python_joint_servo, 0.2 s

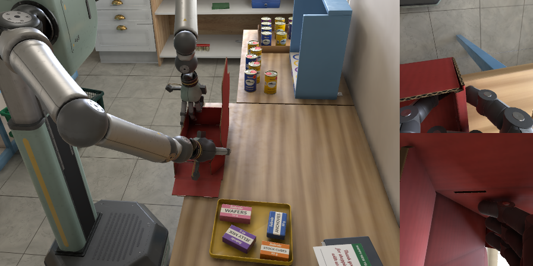R joints 74 47 -124 100 7 1 -35, 537 -78 836, 38 73 -56, -92 34 -18, 50, tips 0 -37 145, 23 22 143, 0 30 147, -23 30 147. L joints 96 14 -126 107 -68 -7 82, 440 129 852, 6 21 -98, 16 96 22, 11, tips 0 5 142, 23 -96 134, 0 -24 150, -23 24 84. Torso joints 780. Base. Camera 647 -1095 1642, -13 80 -58, 99 12 -5
right.servo_j([1.286, 0.829, -2.161, 1.739, 0.127, 0.020, -0.607])
right.gripper.move(0.050)
right.move_thumb(0.000, -0.037, 0.145)
right.move_index(0.023, 0.022, 0.143)
right.move_middle(0.000, 0.030, 0.147)
right.move_ring(-0.023, 0.030, 0.147)
left.servo_j([1.677, 0.250, -2.191, 1.875, -1.186, -0.126, 1.427])
left.gripper.move(0.011)
left.move_thumb(0.000, 0.005, 0.142)
left.move_index(0.023, -0.096, 0.134)
left.move_middle(0.000, -0.024, 0.150)
left.move_ring(-0.023, 0.024, 0.084)
torso.move(0.780)
base.move(0.000, 0.000, 0.000)

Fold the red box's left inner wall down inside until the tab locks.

right.servo_j([1.269, 0.822, -2.167, 1.722, 0.130, 0.011, -0.613])
right.gripper.move(0.047)
right.move_thumb(0.000, -0.034, 0.145)
right.move_index(0.023, 0.030, 0.146)
left.servo_j([1.644, 0.230, -2.206, 1.803, -1.189, -0.094, 1.423])
left.gripper.move(0.010)
left.move_thumb(0.000, 0.006, 0.143)
left.move_index(0.022, -0.096, 0.134)
left.move_middle(0.000, -0.022, 0.150)
left.move_ring(-0.023, 0.019, 0.098)
torso.move(0.777)
